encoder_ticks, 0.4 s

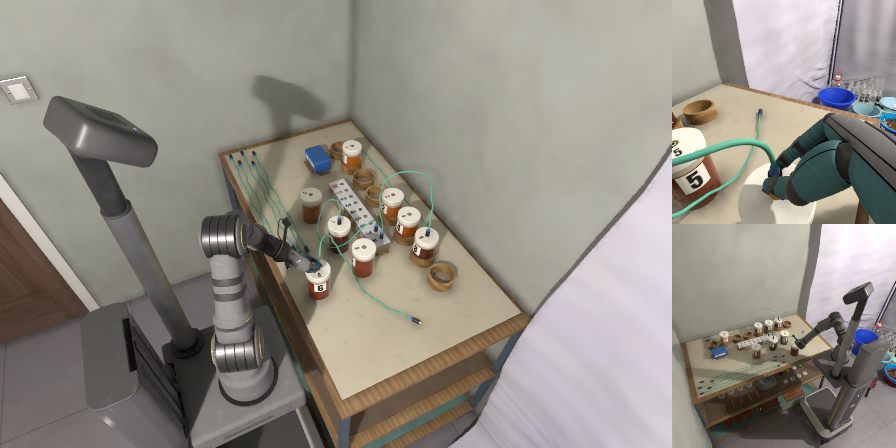R joints -72 23 -7 122 122 -64 23, 358 239 160, 69 17 -70, 18 -98 -6, 2, tips 12 28 105, 14 47 106, 5 38 53. Torso joints 566. Base. Camera 59 -500 1187, 30 61 -73, 90 -43 0
1230,2313,1970,3436,3436,1321,2312,2,12,28,105,14,47,106,5,38,53,566,0,0,2048

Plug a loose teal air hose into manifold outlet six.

1226,2339,1971,3425,3433,1313,2319,0,17,62,87,20,15,87,5,38,52,566,0,0,2048
